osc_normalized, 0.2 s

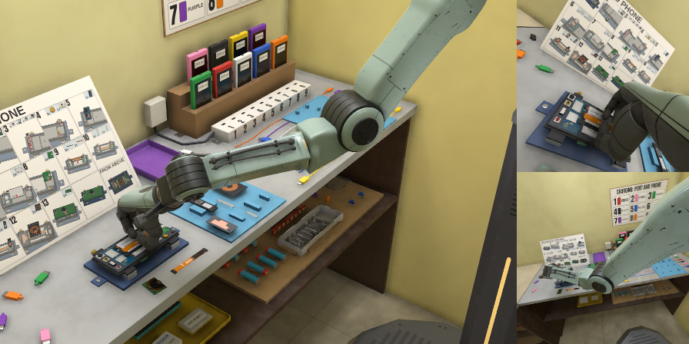R 538 494 29, 11 -1 -99, 98 -18 11, 0, tips 21 44 126, 24 72 130, 8 53 89, -13 48 80. Camera -282 1248 874, 48 -70 -52, -82 -57 1

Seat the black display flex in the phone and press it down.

[0.014, -0.001, 0.032, 0.000, 0.000, 0.000, 0.83, 0.000, -0.012, 0.009, 0.000, 0.000, 0.000, 0.000, 0.000, 0.000, 0.000, 0.000, 0.000]
